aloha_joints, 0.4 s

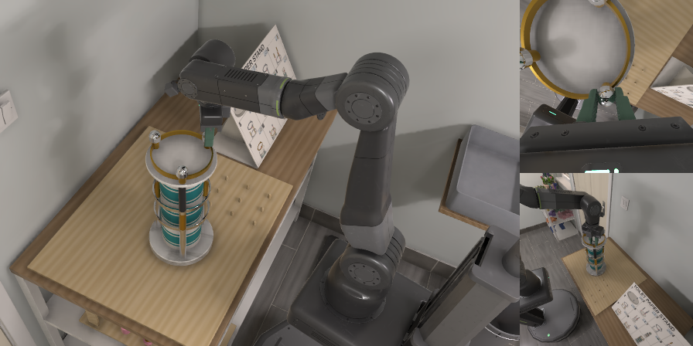R joints -6 23 81 0 76 146, 527 -17 1149, 0 0 -100, 64 -77 0, 26. Torso joints 515. Base. Camera 39 702 2066, 27 -58 -76, -83 -54 11
[-0.104, 0.407, 1.412, 0.001, 1.318, 2.554, 0.23, 0.515, 0.000, 0.000, 0.000]

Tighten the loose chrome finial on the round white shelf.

[-0.104, 0.410, 1.408, 0.001, 1.321, 2.554, 0.36, 0.515, 0.000, 0.000, 0.000]
